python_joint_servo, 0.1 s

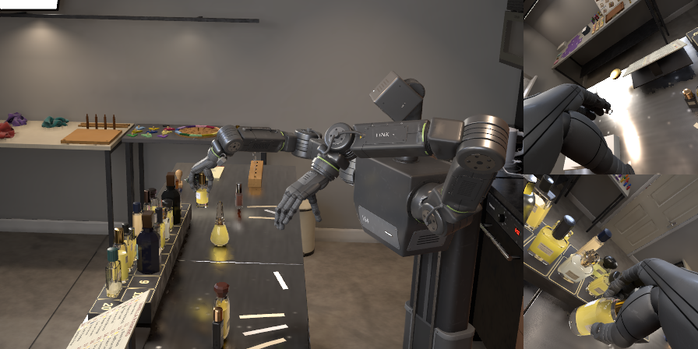R joints 103 92 -94 105 60 -78 46, 452 -547 1166, -8 -10 -99, 82 -57 0, 32, tips 13 18 104, 17 61 105, 3 63 106, -10 57 102, -23 58 92. L joints -17 137 44 123 102 -60 66, 447 170 1308, 0 0 -100, -100 0 0, 81, tips 13 10 103, 18 -89 104, 3 -89 105, -11 -90 102, -24 -88 86. Torso joints 837. Base. Camera 1050 1402 1810, -37 -89 -28, -93 38 2
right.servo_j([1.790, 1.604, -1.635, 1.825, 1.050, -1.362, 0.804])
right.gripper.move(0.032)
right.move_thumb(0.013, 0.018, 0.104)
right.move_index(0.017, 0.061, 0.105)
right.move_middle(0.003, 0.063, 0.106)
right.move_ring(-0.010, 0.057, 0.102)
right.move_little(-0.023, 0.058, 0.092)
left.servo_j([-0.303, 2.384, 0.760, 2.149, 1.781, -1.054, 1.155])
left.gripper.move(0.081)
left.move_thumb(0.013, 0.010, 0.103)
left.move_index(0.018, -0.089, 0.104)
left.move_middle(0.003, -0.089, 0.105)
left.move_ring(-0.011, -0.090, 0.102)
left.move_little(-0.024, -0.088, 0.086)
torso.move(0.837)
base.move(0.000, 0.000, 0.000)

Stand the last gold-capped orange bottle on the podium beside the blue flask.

right.servo_j([1.744, 1.410, -1.646, 1.750, 1.020, -1.383, 0.949])
right.gripper.move(0.016)
right.move_thumb(0.013, 0.030, 0.101)
right.move_index(0.017, 0.056, 0.105)
right.move_middle(0.004, 0.057, 0.104)
right.move_ring(-0.010, 0.056, 0.102)
left.servo_j([-0.303, 2.383, 0.760, 2.150, 1.782, -1.055, 1.154])
